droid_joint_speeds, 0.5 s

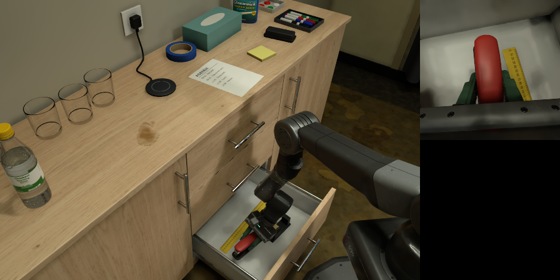R joints 66 113 44 63 35 -159, 329 -401 173, 50 13 -86, 54 -82 19, 36. Torso joints 281. Camera 539 345 1394, -7 -74 -67, -100 10 -1

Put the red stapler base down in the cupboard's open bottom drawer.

[0.00, -0.04, 0.05, 0.01, 0.00, -0.01, 1.00, -0.086]
